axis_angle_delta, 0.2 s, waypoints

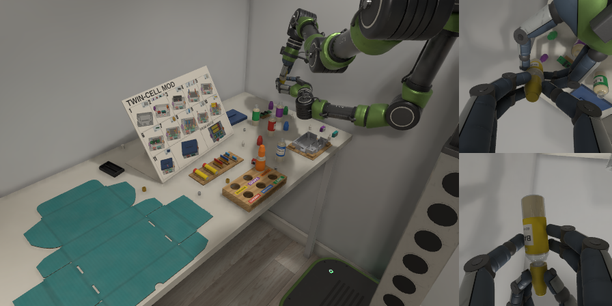R 638 -284 993, 96 -27 -1, 26 94 -23, 25, tips 0 -21 145, 12 21 146, -12 21 147. L 623 -266 1039, 37 -35 -86, -24 86 -45, 12, tips 0 14 144, 12 -14 145, -12 -15 145. Base. Camera -121 891 1545, 55 -61 -57, -73 -69 3

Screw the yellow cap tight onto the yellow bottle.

right position: -0.1 0.0 0.1; rotation: -0.34 0.35 0.87 5.8; gripper: 1.0; thumb: 0.0 1.5 -0.5; index: 0.0 -1.3 -0.4; middle: 0.0 -1.4 -0.5
left position: 0.2 0.1 0.0; rotation: 0.36 -0.32 -0.88 39.9; gripper: 0.0; thumb: 0.0 -1.7 -0.7; index: 0.0 1.4 -0.6; middle: 0.0 1.5 -0.6
base: 0.0 0.0 0.0
